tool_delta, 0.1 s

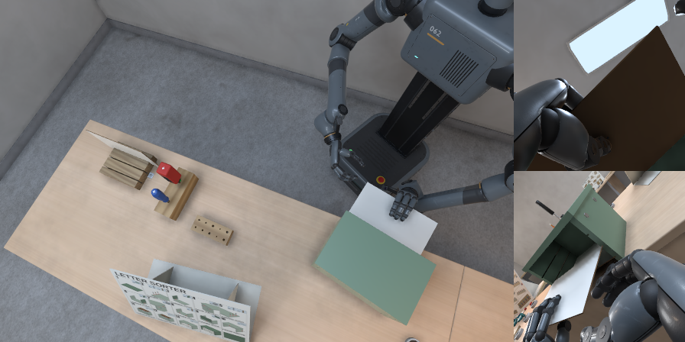R 271 1016 354, 82 13 -55, -57 17 -81, 36, tips 17 21 124, 26 73 125, 6 73 124, -15 73 121. L 379 1028 192, -57 -16 -81, 4 97 -23, 0, tips 17 -41 122, 24 -55 125, 6 -53 124, -13 -50 120. Base. Camera 1094, -9 94 34, 100 9 0

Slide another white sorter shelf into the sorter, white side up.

R500500500 L503502511502498500500t505465480i497533479m500512493r501506497 B500500500
